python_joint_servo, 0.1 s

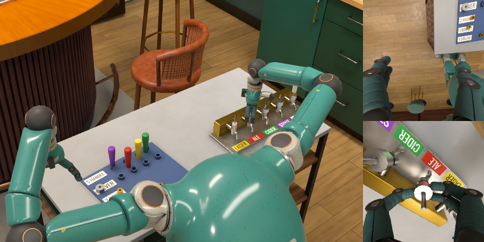R joints 103 93 -89 93 -77 76 60, 496 -446 86, 0 0 -100, -77 64 0, 24, tips 0 -22 129, 12 19 130, -12 18 130. L joints 133 124 -75 123 -58 116 -56, 276 421 307, -1 -1 -100, 0 -100 1, 126, tips 0 75 145, 12 -74 147, -12 -74 147. Torso joints 414. Base. Camera -745 634 1335, 67 -41 -62, -50 -87 4
right.servo_j([1.798, 1.631, -1.560, 1.623, -1.350, 1.335, 1.055])
right.gripper.move(0.024)
right.move_thumb(0.000, -0.022, 0.129)
right.move_index(0.012, 0.019, 0.130)
right.move_middle(-0.012, 0.018, 0.130)
left.servo_j([2.327, 2.169, -1.306, 2.140, -1.012, 2.016, -0.978])
left.gripper.move(0.126)
left.move_thumb(0.000, 0.075, 0.145)
left.move_index(0.012, -0.074, 0.147)
left.move_middle(-0.012, -0.074, 0.147)
torso.move(0.414)
base.move(0.000, 0.000, 0.000)

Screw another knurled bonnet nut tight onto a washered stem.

right.servo_j([1.796, 1.631, -1.557, 1.622, -1.350, 1.335, 1.212])
right.gripper.move(0.009)
right.move_thumb(0.000, -0.008, 0.122)
right.move_index(0.012, 0.006, 0.124)
right.move_middle(-0.012, 0.005, 0.124)
